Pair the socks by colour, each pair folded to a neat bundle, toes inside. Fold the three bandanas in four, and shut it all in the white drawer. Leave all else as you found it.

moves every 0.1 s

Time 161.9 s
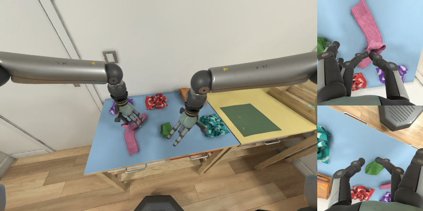C544 R530624327500600500421500439025t500478645i523602629m500520647r477602629e593524303 L449624344500600500402500519000t500505646i523422645m500490648r477423645e395524301

L499500498500518500500
L499500498500518500500
L499499498500518500500t500468478m500549462e503495499
L499499498500519500500
L500499497500519500500
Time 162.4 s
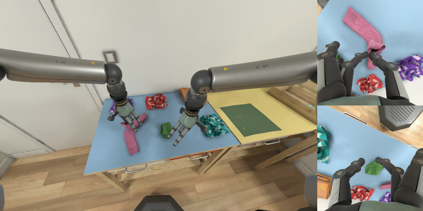C544 R530624327500600500421500439025t500478645i523602629m500520647r477602629e593523303 L448624344500600500415500553000t500505645i523422645m500489649r477423645e396522300

L500501496500518499500
L499500497500518499500
L498500496500518500500
L499500496500518500500e503496500
L499500497501515500500e502495499
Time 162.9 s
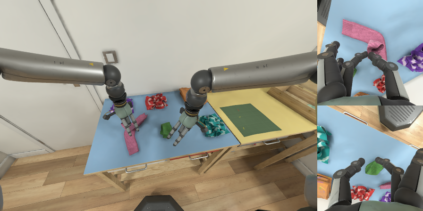C544 R530624327500600500421500439025t500478645i523602629m500520647r477602629e593524303 L448625343500600500438500578000t500504645i523422645m500489649r477423645e395520299

L500500497501510500500
L500499498500505500500
hold
hold
hold
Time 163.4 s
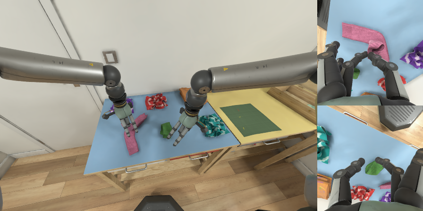C544 R530624327500600500421500439025t500478645i523602629m500520647r477602629e593524303 L447625342500600500443500582000t500503644i523422645m500489649r477423645e395520299

Lm500550461
hold
hold
hold
hold
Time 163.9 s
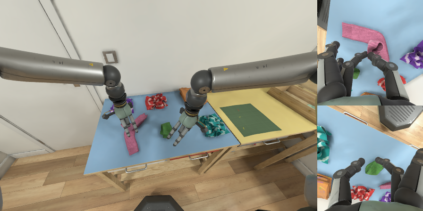C544 R530624327500600500421500439025t500478645i523602629m500520647r477602629e593524303 L447625342500600500443500582000t500503644i523422645m500489649r477423645e395520299

hold
Lt500471480
Lm500551460
hold
hold
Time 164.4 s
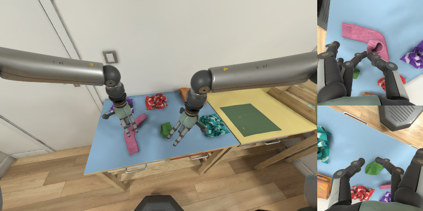C544 R530624327500600500421500439025t500478645i523602629m500520647r477602629e593524303 L447625342500600500443500582000t500501643i523422645m500488650r477423645e395520299

hold
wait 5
L494501496500502500500
L488503493500504500500
L484505491500506500500e485508495
L483506488500508500500e481513494
